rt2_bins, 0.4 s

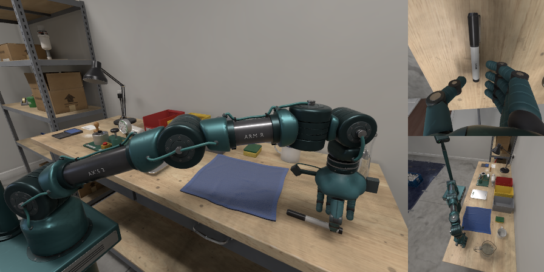R 377 -723 44, 4 -9 -100, 100 -2 5, 38, tips 0 -30 144, 35 26 146, 12 26 146, -12 26 146, -35 26 146. Camera -130 -651 423, 79 50 -35, 53 -85 -2

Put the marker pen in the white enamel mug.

0 128 129 120 133 132 131 208 128 132 126 128 127 128 128 127 128 128 127 128 128 127 128
